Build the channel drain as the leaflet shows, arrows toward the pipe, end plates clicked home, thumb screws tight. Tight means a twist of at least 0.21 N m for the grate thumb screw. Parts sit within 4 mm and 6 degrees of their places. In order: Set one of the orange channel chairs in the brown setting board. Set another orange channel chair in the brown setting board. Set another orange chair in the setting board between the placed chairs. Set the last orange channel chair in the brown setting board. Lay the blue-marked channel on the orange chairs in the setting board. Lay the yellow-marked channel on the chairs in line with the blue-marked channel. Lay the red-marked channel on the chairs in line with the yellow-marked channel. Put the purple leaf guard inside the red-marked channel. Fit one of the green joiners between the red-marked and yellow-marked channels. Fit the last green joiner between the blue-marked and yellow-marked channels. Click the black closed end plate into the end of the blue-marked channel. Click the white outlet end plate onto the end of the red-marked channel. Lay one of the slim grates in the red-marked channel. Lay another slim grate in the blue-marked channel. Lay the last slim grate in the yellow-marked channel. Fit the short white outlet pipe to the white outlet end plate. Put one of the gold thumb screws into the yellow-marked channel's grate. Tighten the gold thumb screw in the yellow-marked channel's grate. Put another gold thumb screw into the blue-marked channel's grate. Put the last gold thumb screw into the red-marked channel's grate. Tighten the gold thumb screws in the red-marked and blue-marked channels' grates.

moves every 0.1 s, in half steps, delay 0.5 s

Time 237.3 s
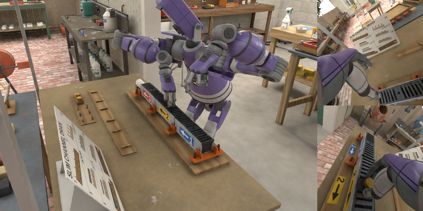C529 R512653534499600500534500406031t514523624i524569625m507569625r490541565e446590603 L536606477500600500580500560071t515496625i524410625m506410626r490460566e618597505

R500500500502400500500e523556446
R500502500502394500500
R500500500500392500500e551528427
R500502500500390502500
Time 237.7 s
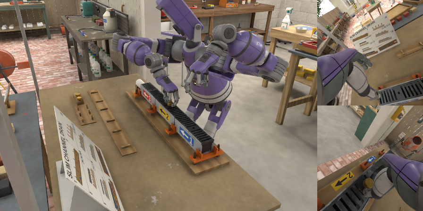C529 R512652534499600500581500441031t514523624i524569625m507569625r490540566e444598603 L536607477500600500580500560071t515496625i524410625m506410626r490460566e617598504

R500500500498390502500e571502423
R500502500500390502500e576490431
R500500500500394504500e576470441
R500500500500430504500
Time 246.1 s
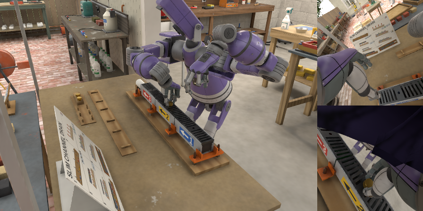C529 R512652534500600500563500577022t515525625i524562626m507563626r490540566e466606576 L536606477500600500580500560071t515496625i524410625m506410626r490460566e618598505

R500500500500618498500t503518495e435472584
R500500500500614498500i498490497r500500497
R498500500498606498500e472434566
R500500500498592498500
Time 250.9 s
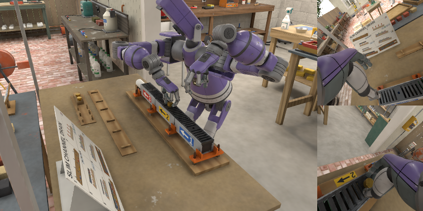C529 R512653534500600500592500462031t515523625i524570626m506570626r490540566e444610599 L536607477500600500580500560071t515496625i524410625m506410626r490460566e617598505

R500502500500390504500e576466435
R500500498500406504500e567446452
R500500498500448504500
R498500500
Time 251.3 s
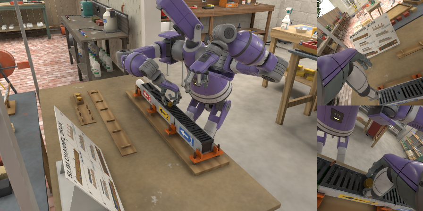C529 R512652534501600499591500542031t515523625i524570626m506570626r490540566e456613584 L536606477500600500580500560071t515496625i524410625m506410626r490460566e618597505

hold
hold
hold
R500500500500502500500t500503500i500496500m500498500
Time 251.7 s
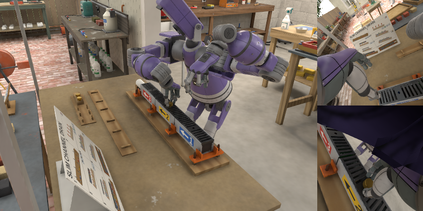C529 R512652534501600500549500587031t515523625i524570626m506570626r490540566e469606573 L536606477500600500580500560071t515496625i524410625m506410626r490460566e618597505

R500500500500504500500t500506500i500493500m500494500
R500500500500506500500t500506500i500493500
R500500500500506500500t500501500i500493500m500494500
R500500500500508500500t500500499i500493499m500494499
R500500500500512500500t501505499i500496499m500498499
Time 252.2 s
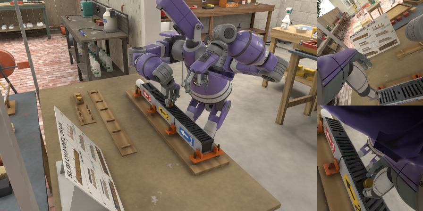C529 R512653534500600499548501587030t515524625i524569626m506569626r490540566e469606573 L536606477500600500580500560071t515496625i524410625m506410626r490460566e618597505

R500500500500520500500t501514497i499495498m500497498r500500498
R500500498500534500500t502520495i498493497m499494497r500500497e479494515
R500500500500564500500t503521494i498491497m499492497
R500500500500590500500r500500497e437496554
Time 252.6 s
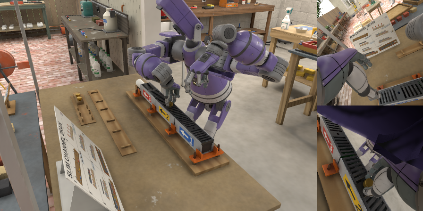C529 R512652534500600500553500585022t514525625i524562626m506563626r490540566e468606574 L536606477500600500580500560071t515496625i524410625m506410626r490460566e618597505

R500500500500604500500t503518495r500500497
R500500500498606500500e433486576
R500500500498606498500r500500497e441470580
R500500500498608498500
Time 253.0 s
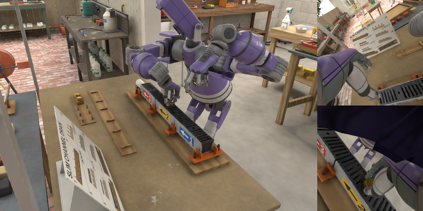C529 R512653534499600500575501566019t514528624i524562626m506564625r490540563e463606578 L536606477500600500580500560071t515496625i524410625m506410626r490460566e618597505

R500500500500598498500e474438562
R500500500500590498500r500501498e497412546
R498500500498580500500
R498500500498568500500e535400516
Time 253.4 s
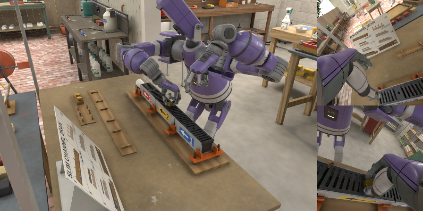C529 R512653534499600500600501494019t514528625i524562626m506564625r490540560e449602593 L536606477500600500580500560071t515496625i524410625m506410626r490460566e618598505

R498500500500562500500i498489496m500491496r500501499
R498502500502558502500e536440498
R500502502502564502500e509492491
R500502500500572500500r500501499e491532481
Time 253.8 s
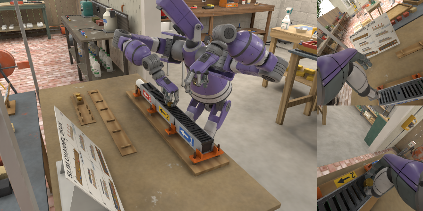C529 R512653533500600500574500433019t514529625i524562626m506564625r490541557e447585603 L536606477500600500580500560071t515496625i524410625m506410626r490460566e618598505

R500500498498578500500e498534468
R500500498498592500500
R500500498498602500500
R500500498498608500500
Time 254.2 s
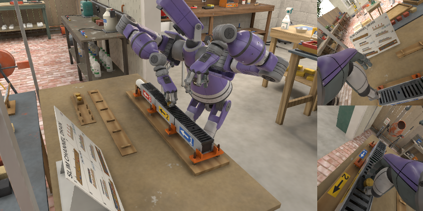C529 R512653534499600501536501407019t514528625i524562626m506564625r490542556e454573603 L536606477500600500580500560071t515496625i524410625m506410626r490460566e618597505

R498500498500608500500e565512426
R500500498500608500500e558532428
R500500498500608500500e546562431
R500500500500606500500
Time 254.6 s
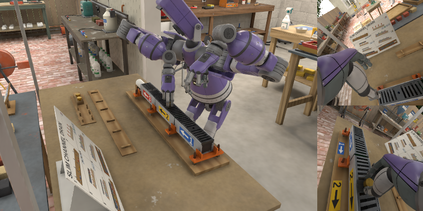C529 R512653533500600500471500404019t514528625i524562626m506563625r490543556e459576594 L536606477500600500580500560071t515496625i524410625m506410626r490460566e618597505

R500500502500602500500
R502500502500564500500
R502500502502524500500
hold
